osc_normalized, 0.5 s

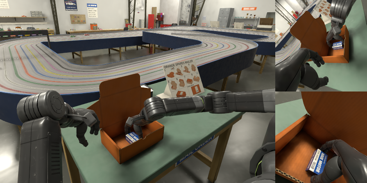R 528 -5 29, 0 0 -100, 100 -3 0, 77, tips 15 1 124, 24 93 126, 6 93 125, -10 40 66, -22 40 58. L 496 212 169, 7 -11 -99, -54 83 -14, 36, tips 15 -21 125, 24 -72 126, 7 -72 125, -10 -40 66, -22 -39 60. Base. Camera 64 376 534, 69 -59 -42, -65 -76 1

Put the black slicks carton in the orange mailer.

[-0.003, 0.002, 0.183, 0.000, 0.000, 0.000, -0.62, 0.000, 0.000, 0.000, 0.000, 0.000, 0.000, 0.000, 0.000, 0.000, 0.000, 0.000, 0.000, 0.004, -0.007, 0.010, 0.000, 0.000, 0.000, 0.000, 0.000, 0.000, 0.24, 0.000, 0.000, 0.000, 0.000, 0.000, 0.000, 0.000, 0.000, 0.000, 0.000, 0.000, 0.000, 0.000, 0.000, 0.000, 0.000, 0.000, 0.000]
